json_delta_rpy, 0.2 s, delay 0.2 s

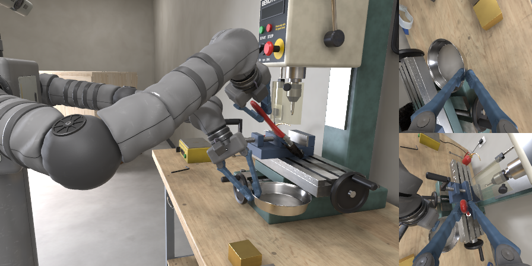R 697 -235 313, 59 57 -57, 72 -5 69, 13. L 669 -267 101, 44 -33 -84, -67 50 -55, 4. Camera 320 -916 418, 28 94 -21, 96 -29 1

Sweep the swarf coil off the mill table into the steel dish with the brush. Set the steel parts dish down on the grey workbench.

{"right": {"grip": 0.00}, "left": {"grip": 0.00}}
